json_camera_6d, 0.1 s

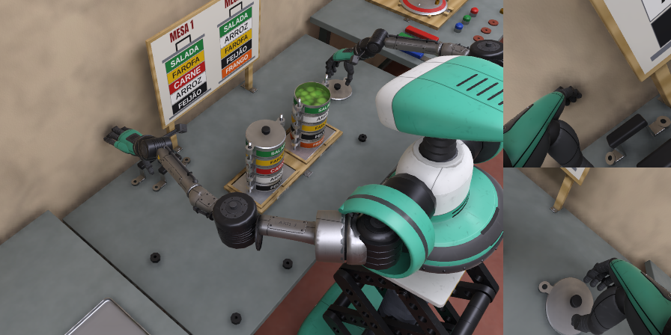R 309 -318 1760, -1 65 76, -77 -49 41, 57, tips 15 11 125, 21 82 126, 4 83 125, -13 83 122, -28 85 109. L -344 -39 1457, -22 48 85, 68 70 -22, 96, tips 15 31 112, 21 -123 112, 4 -124 113, -13 -125 110, -30 -120 89. Base. Camera 1201, 0 -65 -76
{"right": {"position": [0.309, -0.318, 1.760], "rotation": [-0.643, 0.578, -0.502, -0.766, -0.493, 0.413], "gripper": 0.057, "thumb": [0.015, 0.011, 0.125], "index": [0.021, 0.082, 0.126], "middle": [0.004, 0.083, 0.125], "ring": [-0.013, 0.083, 0.122], "little": [-0.028, 0.085, 0.109]}, "left": {"position": [-0.344, -0.039, 1.457], "rotation": [0.699, -0.533, 0.477, 0.681, 0.699, -0.218], "gripper": 0.096, "thumb": [0.015, 0.031, 0.112], "index": [0.021, -0.123, 0.112], "middle": [0.004, -0.124, 0.113], "ring": [-0.013, -0.125, 0.110], "little": [-0.030, -0.120, 0.089]}, "base": [0.000, 0.000, 0.000]}

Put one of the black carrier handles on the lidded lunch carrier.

{"right": {"position": [0.307, -0.318, 1.761], "rotation": [-0.643, 0.579, -0.501, -0.766, -0.492, 0.415], "gripper": 0.057, "thumb": [0.015, 0.011, 0.125], "index": [0.021, 0.082, 0.126], "middle": [0.004, 0.083, 0.125], "ring": [-0.013, 0.082, 0.122], "little": [-0.028, 0.085, 0.109]}, "left": {"position": [-0.345, -0.040, 1.460], "rotation": [0.700, -0.538, 0.471, 0.686, 0.690, -0.232], "gripper": 0.096, "thumb": [0.015, 0.030, 0.113], "index": [0.021, -0.123, 0.112], "middle": [0.003, -0.126, 0.113], "ring": [-0.015, -0.134, 0.105], "little": [-0.030, -0.120, 0.089]}, "base": [0.000, 0.000, 0.000]}
